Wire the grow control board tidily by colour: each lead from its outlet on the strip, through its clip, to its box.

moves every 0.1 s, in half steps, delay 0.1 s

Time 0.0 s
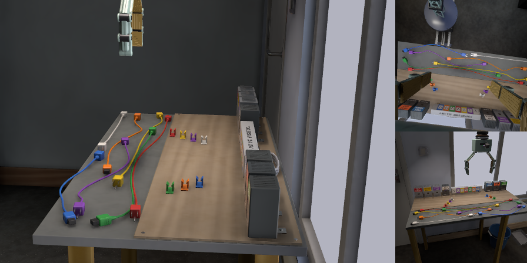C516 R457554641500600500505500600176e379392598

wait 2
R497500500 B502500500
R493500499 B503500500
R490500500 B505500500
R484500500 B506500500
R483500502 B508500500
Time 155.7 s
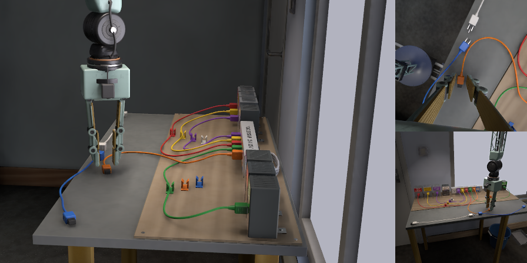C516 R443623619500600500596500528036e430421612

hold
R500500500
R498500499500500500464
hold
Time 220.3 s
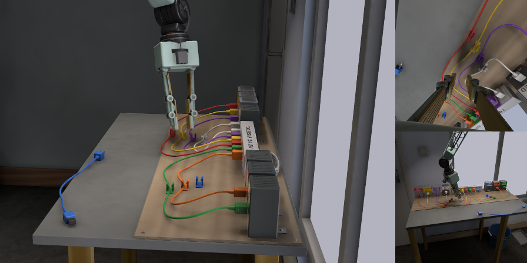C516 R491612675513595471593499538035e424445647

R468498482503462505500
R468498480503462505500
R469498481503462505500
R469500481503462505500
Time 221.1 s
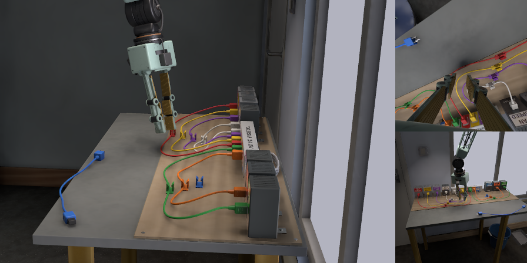C516 R478612668521597486558499581035e417429640

R466500481501462506500
R468500482502462507500
R469500481502462507500
R469500481501462506500
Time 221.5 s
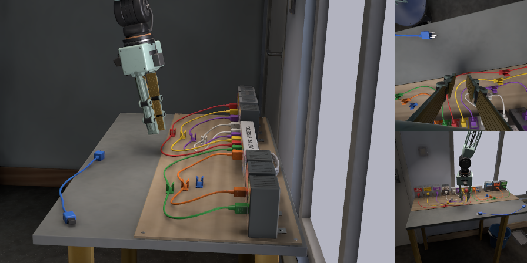C516 R472611664521598493533499594035e415423636

R466500481499462507500
R468500480501462508500
R469500478501462508500
R469502481502462507500
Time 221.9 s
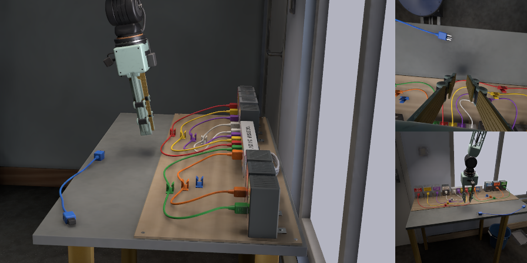C516 R465611660518598499506500600035e415419632

R468502482502464507500
R472500483502468507500
R474502485499470507500
R476502486499472507500
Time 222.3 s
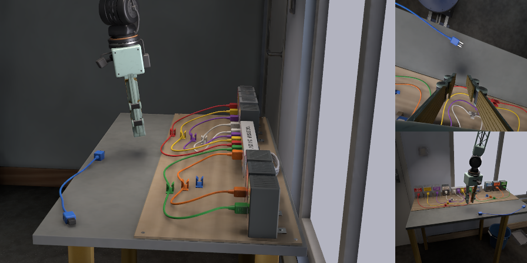C516 R460611657514599505481498598035e416417628

R474502485499470507500
R472500483499466504500
R470500484498464503500
R468502482495462503500
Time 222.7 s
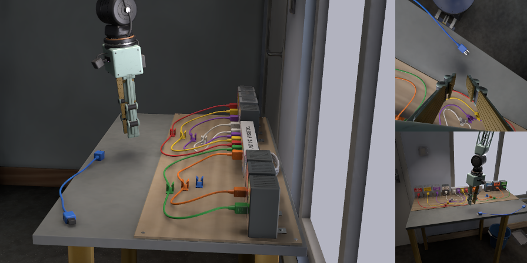C516 R454611654510599507459498591035e416415625

R469500481495460503500
R469498481493460502500
R469500481493462502500
R468500482495462503500
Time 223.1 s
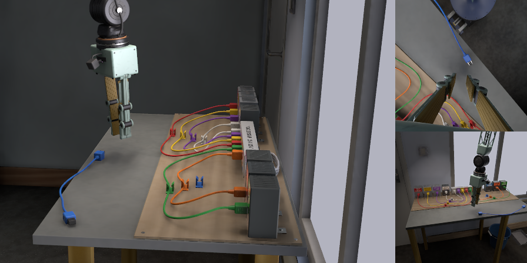C516 R448611650507600505436500577035e415414625

R469504481495460503500
R469506481495460503500
R470512484493462505500
R471516482493462505500
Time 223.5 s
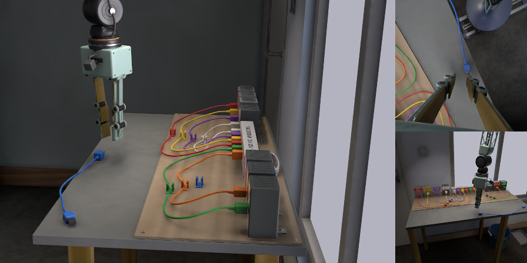C516 R441612646504600504417501555035e415413625

R472516483495460503500
R472516483496460505500
R476514486496468505500
R480512487498474503500
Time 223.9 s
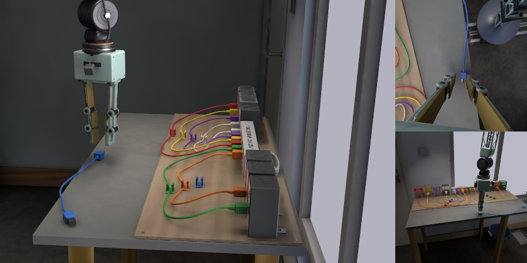C516 R435615642501600501405500530035e415415626

R488506493499484502500
hold
hold
R499520502
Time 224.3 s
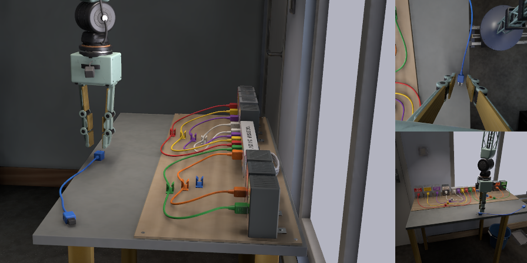C516 R433617641500600500402500521035e416416627

R499536502
R500544503
R500534500
R500520500
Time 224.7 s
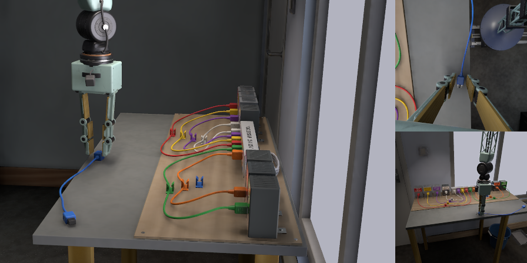C516 R433623642499600500402499521035e419421630

hold
hold
R500498500500498500465
hold
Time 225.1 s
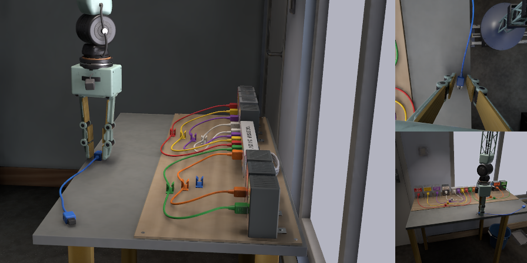C516 R433625642500600500402500521035e420424631

R501500498500500500500
hold
hold
hold
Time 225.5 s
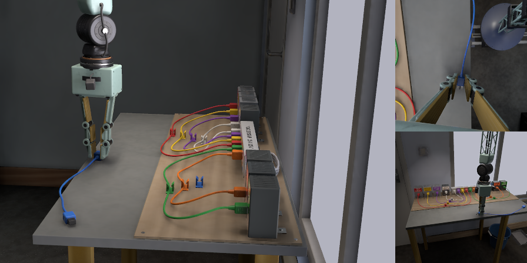C516 R433625641500600500402500520022e420423631

hold
hold
hold
hold
R500474500
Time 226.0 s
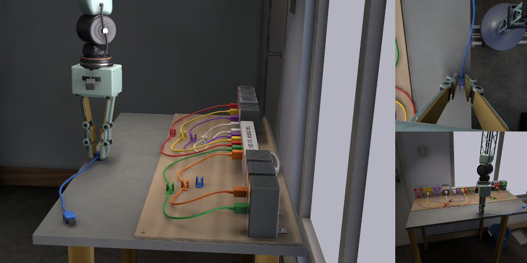C516 R433625641500600500402500521021e420423631

R506450499500504500500
R528434494500516500500
R556442491500528500500
R571452487499534502500
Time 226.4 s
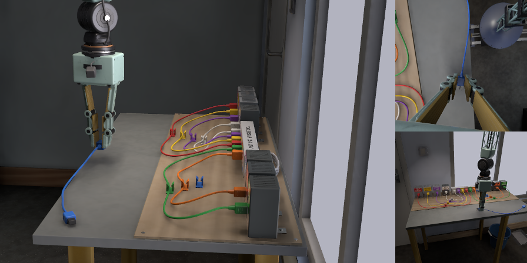C516 R437615641500600501404500528021e417416626

R574458487499536502500
R576462488498538499500
R575464486500538497500
R575470483500538497500
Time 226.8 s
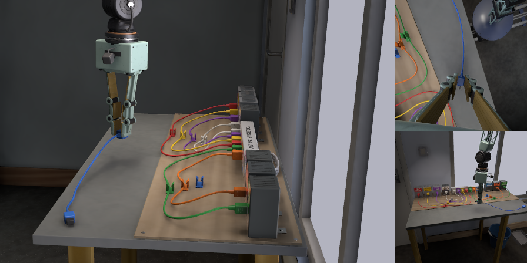C516 R452606638499600500414499552021e418411616

R575476480500538497500
R575482476498538499500
R575490473500538497500
R574500467500538497500
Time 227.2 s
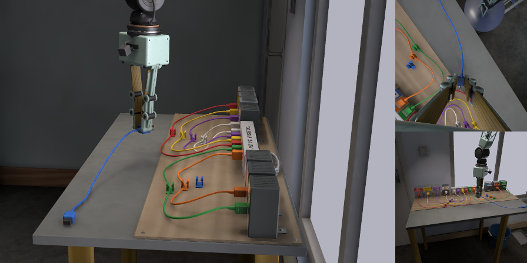C516 R468601634499600500432499573021e422411609

R573506463500538497500
R575510460500538497500
R575510460500538497500
R574510461498536496500
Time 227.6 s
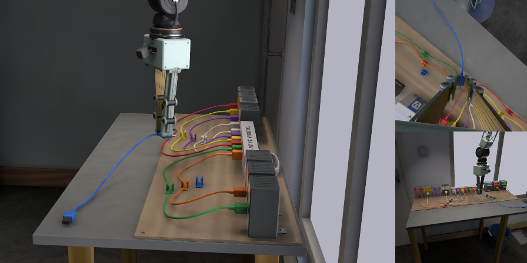C516 R483603626499600501454499589021e430415602

R572510460497536498500
R574508461497538498500
R574508461500538497500
R575512460500538497500
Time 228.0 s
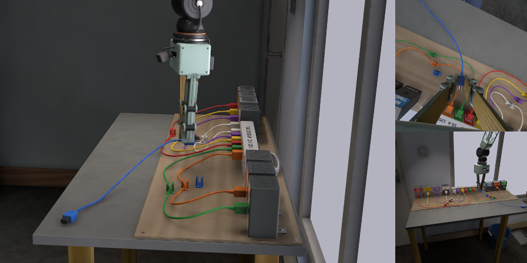C516 R498604618498600500480500598021e438420596

R575514463500534497500
R574526471500526497500
R569536481498518496500
R556540488
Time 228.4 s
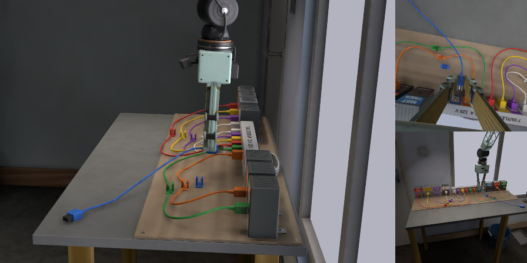C516 R513609611498600500502500600021e446428590

R542534495
R522520502501500496500
R508508503
hold
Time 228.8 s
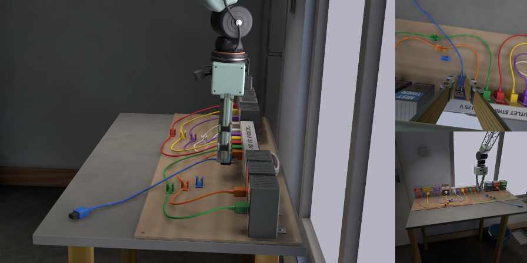C516 R521614610499600500505500600021e452437589

hold
hold
R513498500
R527500498
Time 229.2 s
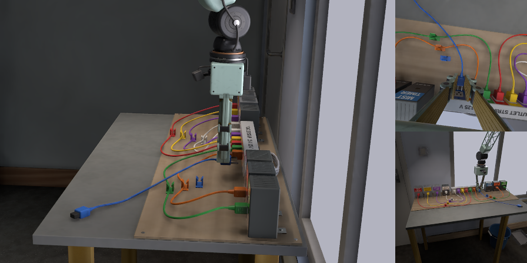C516 R521614610500600500505500600021e451436589

R534500499500500497500
R531502499
R528502500
hold
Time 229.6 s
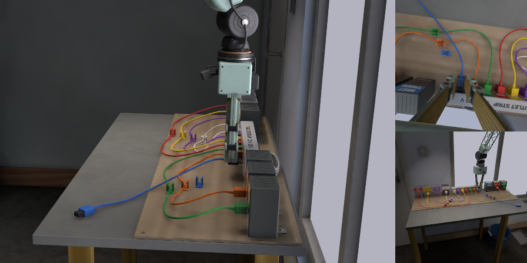C516 R526614609500600500505500600021e453439589

hold
hold
R517502501500500497500
R527502501499500494500
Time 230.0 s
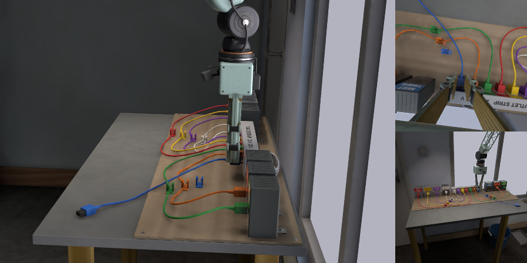C516 R527614609501600500505500600021e453439588

R534502499501500493500
R536502500
R534502499500500487500
R534502502
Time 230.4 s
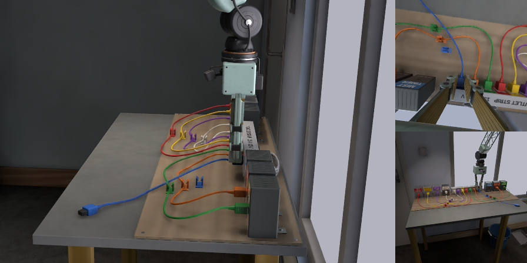C516 R528614609501600500505500600021e454440588

hold
R532502502502500491500
R524502501501500493500
R514502501501500496500
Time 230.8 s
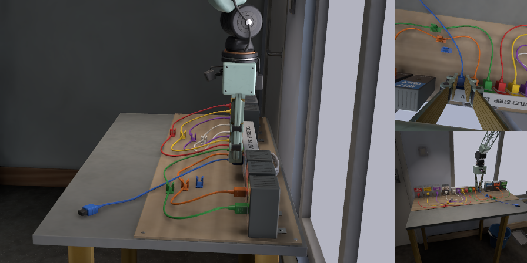C516 R528614609501600500505500600021e454440588

R504502501500500500500
R497502500500500503500
R497502500
R496502499
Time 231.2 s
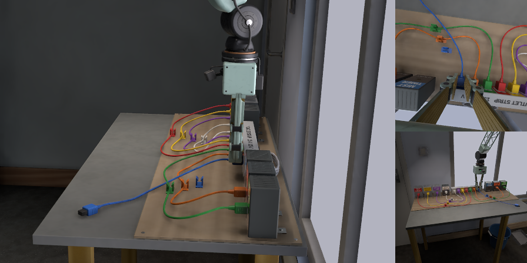C516 R528614609500600500505500600021e454440588

hold
hold
R496502499500500503510
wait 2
R499502502500500500500
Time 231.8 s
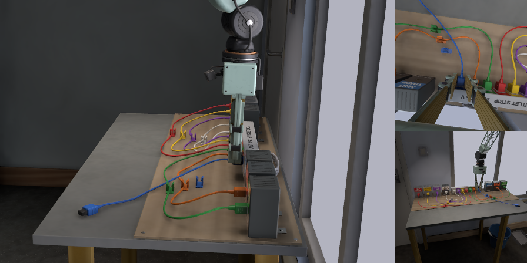C516 R528614609499600500505500600031e454440588

hold
hold
hold
R487476500
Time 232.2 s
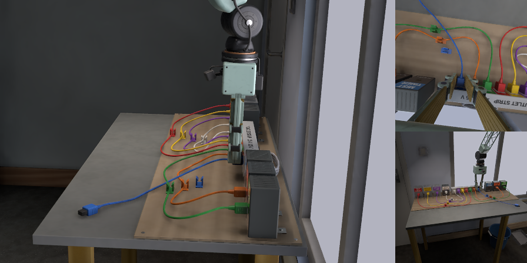C516 R528614610499600500505500600031e454440588

R474454497500502500505
R458448485500516500500
R448468472500530500500
R447490463499538502500
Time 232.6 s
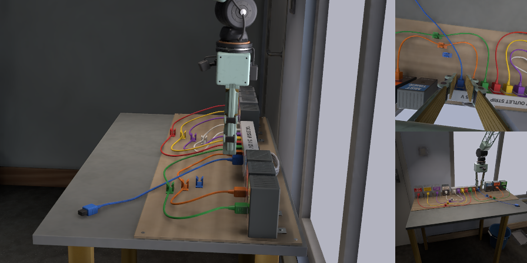C516 R523607609500600500509500600034e450433587

R449498462499540502500
R451504462500540503500
R451506462500540503500
R449504462500540503500
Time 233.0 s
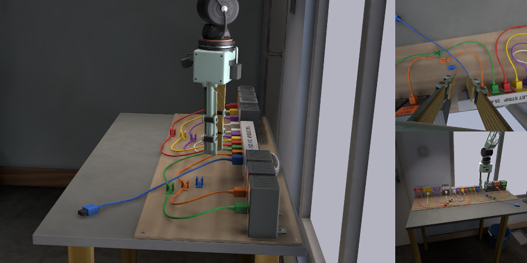C516 R512606601501600501536499593036e446425583

R450504463498540503500
R451504462498540503500
R451504462499540502500
R450504460500540503500
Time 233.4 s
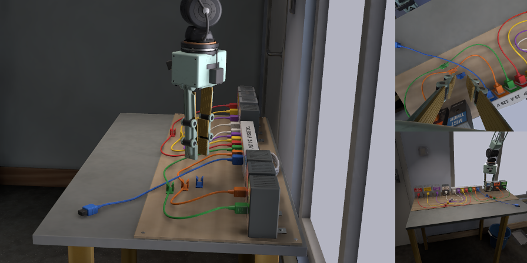C516 R502607593501600501561499579036e443421579

R450506463499540502500
R453506463499540502500
R451504462498540503500
R451502462499540504500
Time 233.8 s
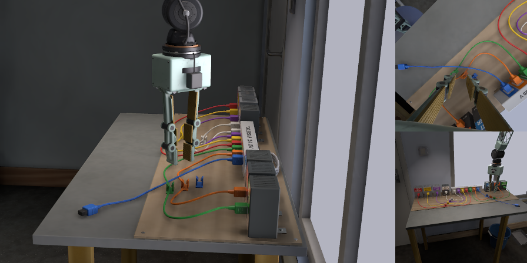C516 R492608586501600501582499558036e441417575

R450504463500540503500
R450506463499540502500
R451506462499540502500
R450504463499540502500
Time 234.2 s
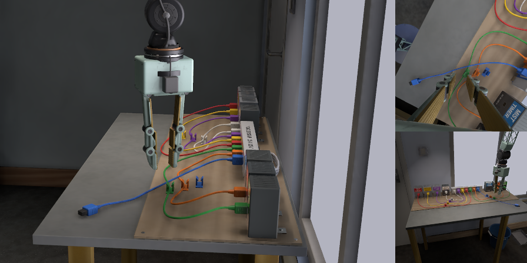C516 R482609578501600501595499532036e439414570

R451504462499540502500
R451504462499540502500
R451506462499538502500
R450506463499540504500
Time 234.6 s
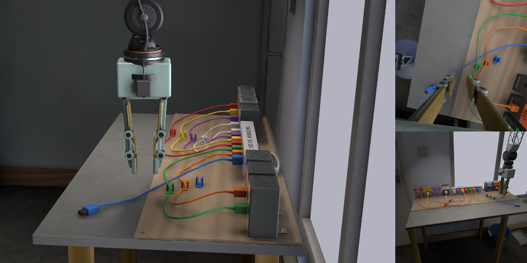C516 R472610570501600501600499503036e438412565

R450504463499540504500
R451506462499540502500
R450506463499540502500
R450510463499540502500
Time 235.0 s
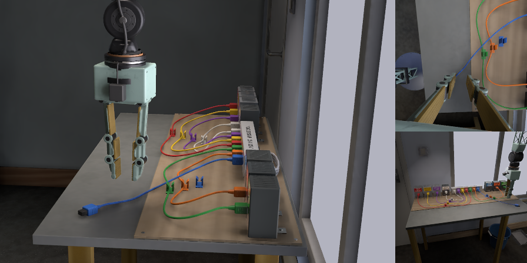C516 R461611562501600500597500475036e438411560

R455512464499538502500
R453518466499540502500
R455522467499540502500
R463524473500532503500
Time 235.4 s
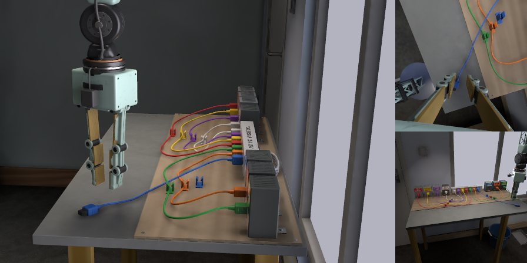C516 R452613555501600500585499448036e439411554

R473518479500524503500
R483510486502514501500
R494504495500506500500
hold
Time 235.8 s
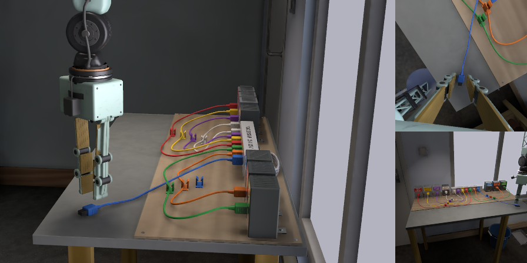C516 R446617550500600500574500433036e441414550

hold
R500518500
R500536500500502500500
R500544500
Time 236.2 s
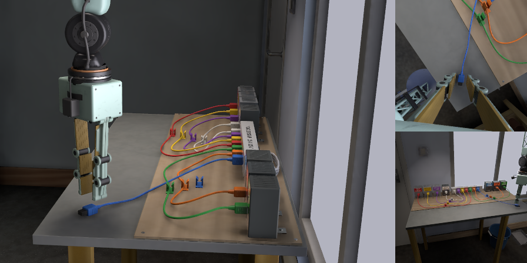C516 R445618550500600500574500433036e442415550

R500534500
R500518500
hold
hold
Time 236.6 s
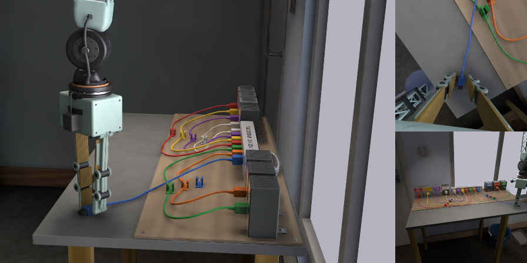C516 R445625550500600500573500432036e448423550

R500500500500500500464
hold
hold
hold
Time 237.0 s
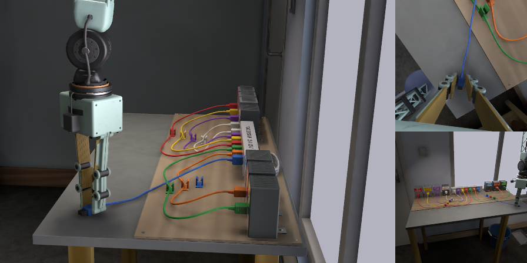C516 R446625550500600500573500432022e448423550

hold
hold
hold
hold
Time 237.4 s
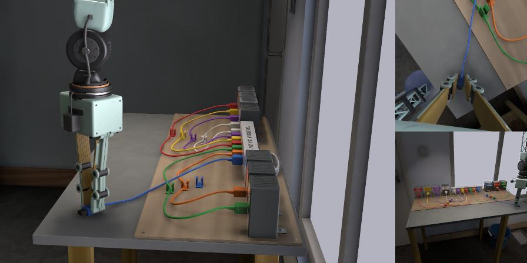C516 R446625550500600500573500432021e448423550

R500472500
R504446501500496500500
R519434502500484500500
R535442504500470500500
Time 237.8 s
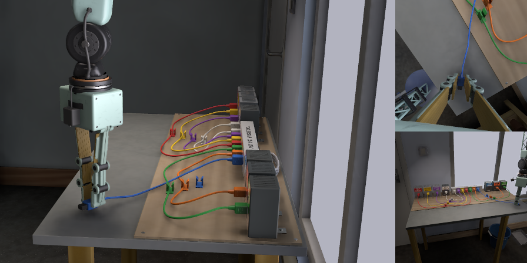C516 R446620550500600500574500433021e444417550

R543452506500462503500
R546456506499460502500
R549462506500462500500
R546462506501462498500
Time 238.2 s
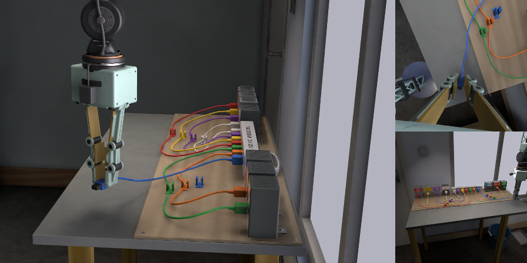C516 R454609551499600500588500453021e436408551

R545462505501462498500
R545462505501462498500
R545464508501462498500
R547466509501462498500
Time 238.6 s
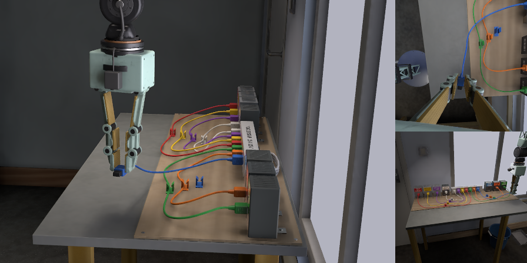C516 R463601552499600500598501479021e431403551

R548470513498460499500
R550476514498460499500
R551486520500462500500
R550492524501462498500
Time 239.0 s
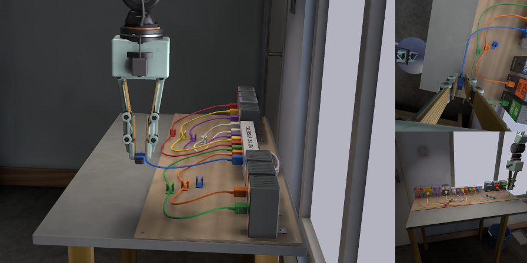C516 R473595554499600500600501507021e429401553

R552496528501462498500
R553498529501462498500
R554498528501462498500
R554500528501462498500
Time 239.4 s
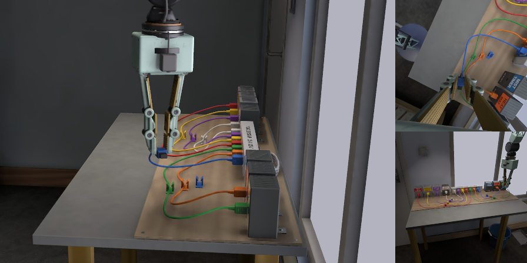C516 R484594560499600500594501534021e431404557

R552498528502462497500
R553498529501462496500
R552498528501462496500
R553498529501462498500
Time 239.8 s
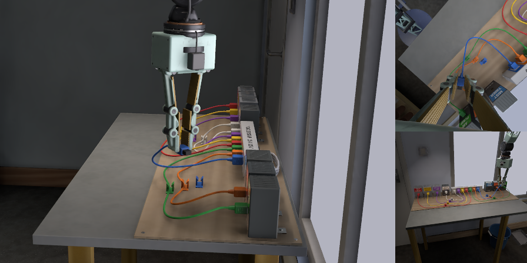C516 R495593565499600500581501559021e435408560

R552500528501462498500
R553498529501462498500
R550502527501460498500
R545508523501460498500
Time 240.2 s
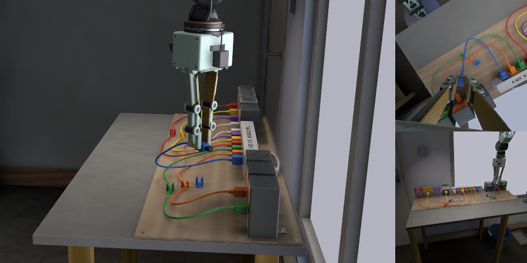C516 R506593571499600500562501579021e439412563

R539520518502462497500
R530528514501462496500
R522544507501462496500
R515552504500462497500
